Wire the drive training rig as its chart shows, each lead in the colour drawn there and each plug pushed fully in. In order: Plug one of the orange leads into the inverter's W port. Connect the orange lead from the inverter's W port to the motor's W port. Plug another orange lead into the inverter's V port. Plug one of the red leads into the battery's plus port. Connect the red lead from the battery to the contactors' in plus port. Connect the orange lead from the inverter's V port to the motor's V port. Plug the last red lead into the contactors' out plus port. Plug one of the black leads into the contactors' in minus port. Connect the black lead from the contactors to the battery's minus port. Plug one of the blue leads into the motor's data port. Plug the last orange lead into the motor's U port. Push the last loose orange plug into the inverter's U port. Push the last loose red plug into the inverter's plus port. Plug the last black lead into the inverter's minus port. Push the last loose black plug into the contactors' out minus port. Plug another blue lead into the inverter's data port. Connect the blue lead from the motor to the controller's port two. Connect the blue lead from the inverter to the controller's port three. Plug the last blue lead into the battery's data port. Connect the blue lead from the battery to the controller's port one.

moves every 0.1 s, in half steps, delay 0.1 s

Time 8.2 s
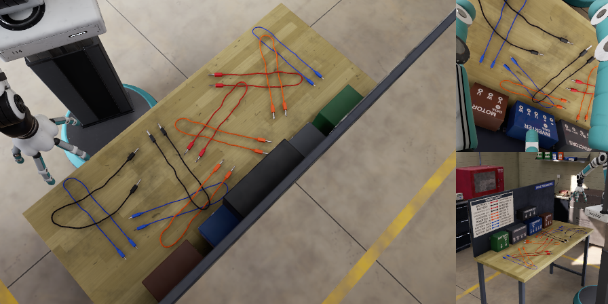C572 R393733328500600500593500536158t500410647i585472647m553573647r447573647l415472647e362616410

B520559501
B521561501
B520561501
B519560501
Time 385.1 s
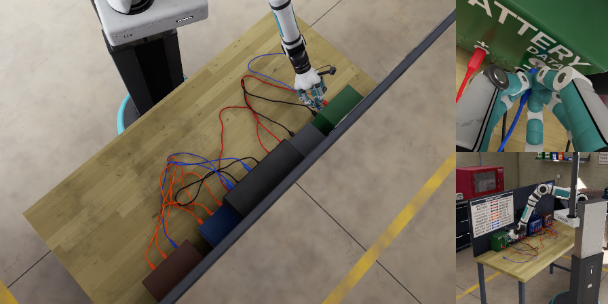C572 R595810401547569445413523456004t500490645i508497644m504506643r496513646l489492646e517677441

Rt500518487i476508480m486480480r516472475l527514477
R501498496r516472476l527514478
R507498493
R509498491m486480481r515473476
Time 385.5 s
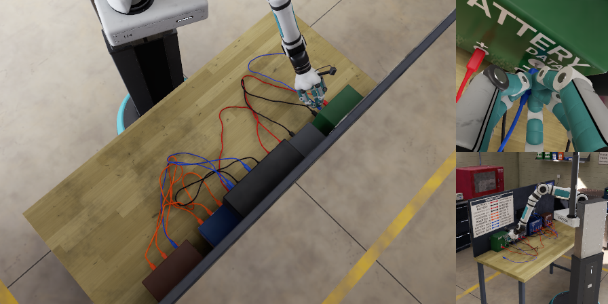C572 R595810401547569445413523456004t500491644i508497643m504506643r496512646l490492645e517677441

R510498488
R512498486
R514498484
R514496486
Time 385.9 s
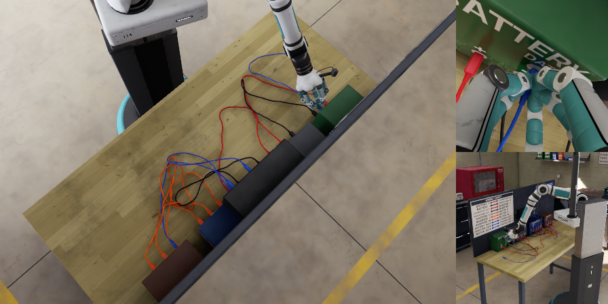C572 R596810399546569445413523456003t500491644i508497643m504506643r496512646l489492645e517678440

hold
R510496488r515473477l527515477
hold
hold
R512496486
R514496484
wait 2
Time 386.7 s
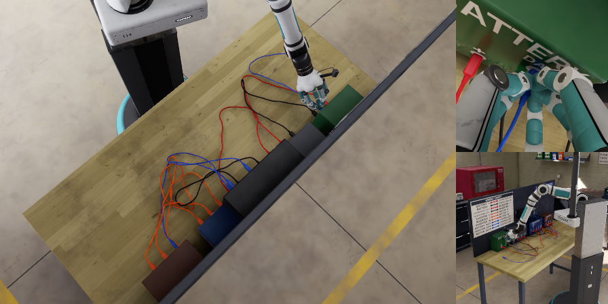C572 R596810399546570445413522456004t500491644i508497643m503506643r495513646l489492646e517678439

R507496491t500514490i480507484m489483484r514476480l524512480
R502496498t500501497i495502494m498495494r504489491l510507491
R500496500t500486502i513496502m509511502r493504499l491501500
R496494501t500481503i519494504m513516504r489510501l484498502
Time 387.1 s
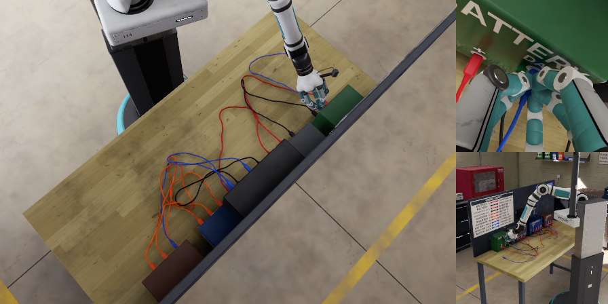C572 R596810399546569445413523456005t500490644i508497643m504507643r495513646l489492645e517678440

R492494503r488511502l483499502
R493494505i514496504r489509502l486499502
R493492505i513496503r496503501l495500501
R493492507i511496503l501500500
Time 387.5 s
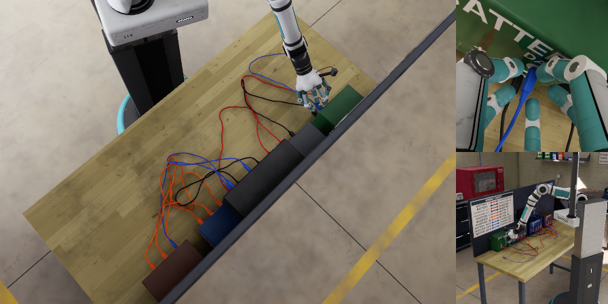C572 R596810400547569445413523455040t500472647i521493645m516521646r483524647l472491647e517677440

R488490512i509497502r502499500
R482484517i507498502
R475472524i499500500r501499500
R472460527i496501499
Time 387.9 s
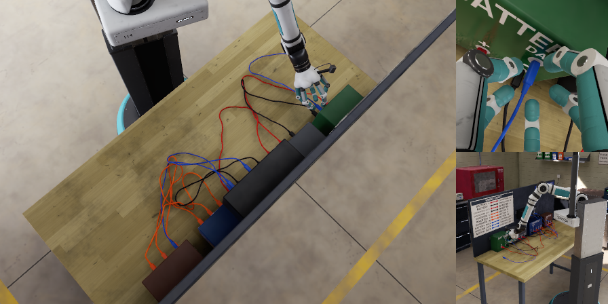C572 R594808402547569445413523456041t500471647i532490648m517523647r483524647l473491647e516674442

R470458527i495502499
R475460524
R484476515
R492492503
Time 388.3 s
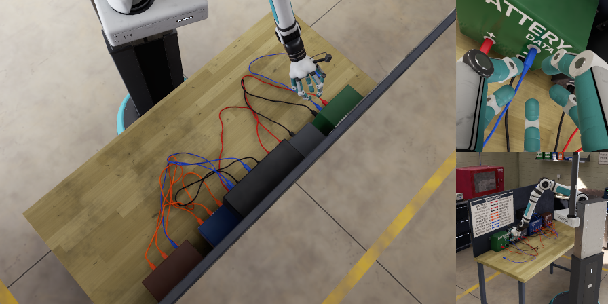C572 R588799408547569445414523455041t500471647i528491647m517523647r483523647l473491647e513665445

hold
hold
R495496517500502500500
R493496535
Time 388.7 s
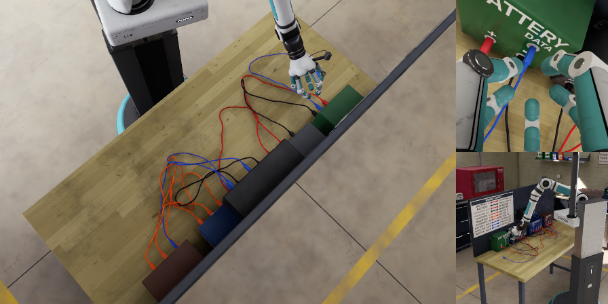C572 R588799409547569445413523456041t500471647i527491647m517523647r483523647l473491647e512664446

R502502552502504502500
R516512564502506502500
R532522574502506502500
R541528579502506502500
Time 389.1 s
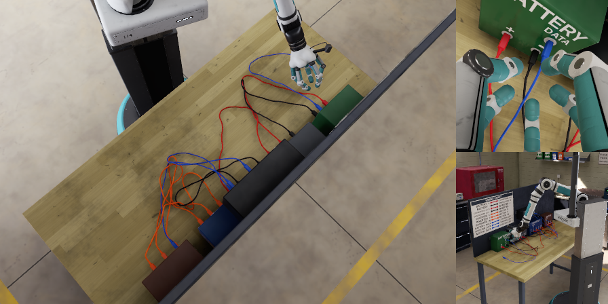C572 R589800419544570444412523459041t500471647i527491647m517523647r483523647l473491647e513665453

R545534578503506504500
R546538576503506504500
R548542573504506501500
R547546567504506501500
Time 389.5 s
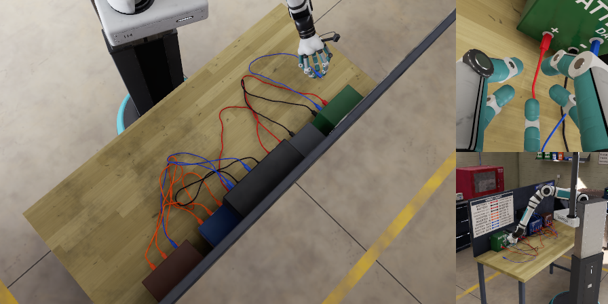C572 R599808436540572443409521464041t500471647i527491647m517523647r483523647l473491647e517678463

R541546556
R533544543502504500500
R521538529502504500500
R510532515502502500500
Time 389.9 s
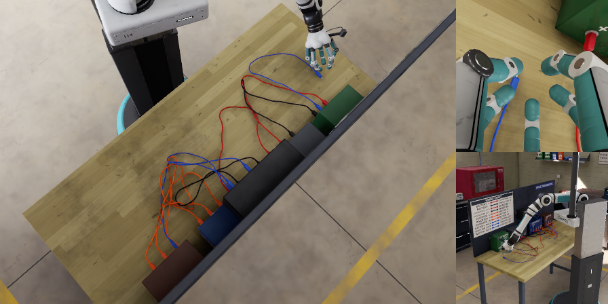C572 R609818449536574443408521468041t500471647i527491647m517523647r483523647l473491647e518696470

R503516506
R498504500
hold
hold
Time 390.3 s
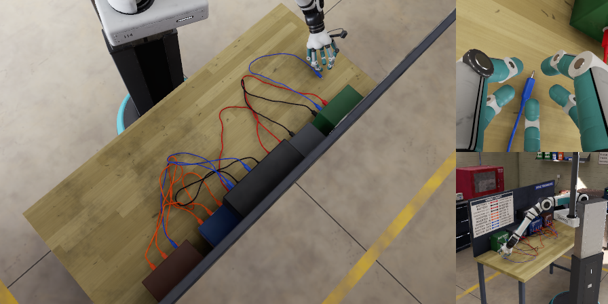C572 R610823451536574443407521469041t500471647i527491647m517523647r483523647l473491647e518703470

hold
hold
R498496498
hold
hold
R498498498
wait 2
R493504491500498500500
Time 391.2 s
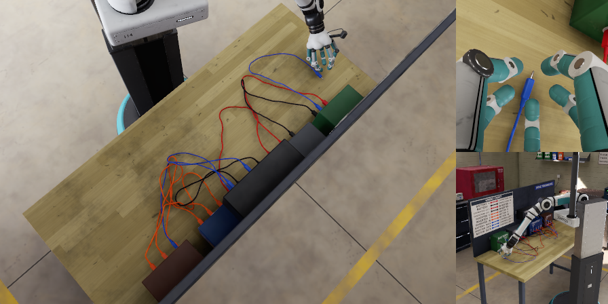C572 R610823451536574443407521469041t500471647i527491647m517523647r483523647l473491647e518703470

R487512482
R485520480500496500500
R487526484
R491526491
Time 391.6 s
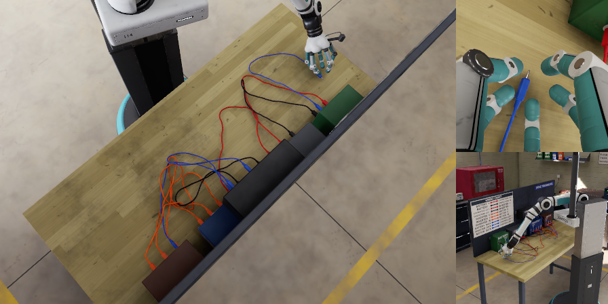C572 R609826448537574444408521467041t500471647i527491647m517523647r483523647l473491647e519703469

R496522499
R498516500
R498512500
hold
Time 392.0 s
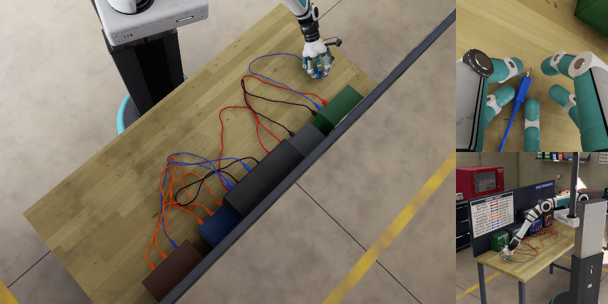C572 R608831447537574444408521467040t500471647i527491647m517523647r484523647l473491646e519708468

Rl498500501
R498502498r497501501l497500501
Rt500504500i496501500m498497500r500497501l501501501
Rt500508500i493502500m496494500r502494501l505502501
Rt500510500i490503500m494492500r504492501l508504501
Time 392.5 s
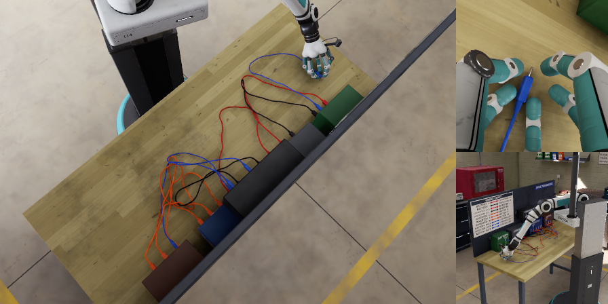C572 R608832447537574444408521467036t500474647i526492647m516521647r486521646l476491646e518708468

Rt500511500i489503500m493491500r505491500l509504501
Rt500507500i489503500m493491500r503495500l510504500
Rt500506499i494502499m496495499r499500499l499501499
Rt500502499i497501498r501495498l504503497
